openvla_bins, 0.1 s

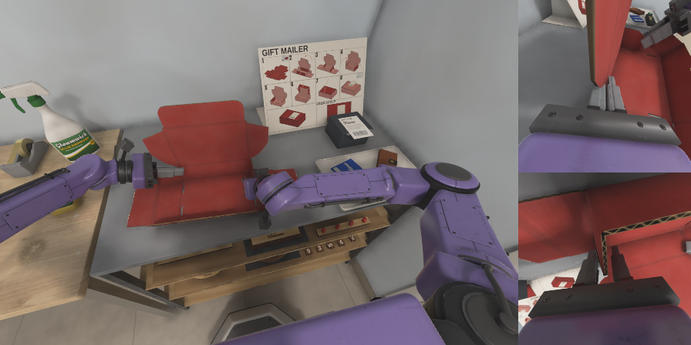R -19 27 620, -29 -8 95, -95 14 -28, 26. L -245 -9 635, 86 -4 51, 34 78 -52, 7. Base. Head -12 51. Camera 549, 0 -63 -78

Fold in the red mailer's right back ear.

128 129 128 128 129 129 71 128 128 128 128 128 128 13 128 128 128 128 128
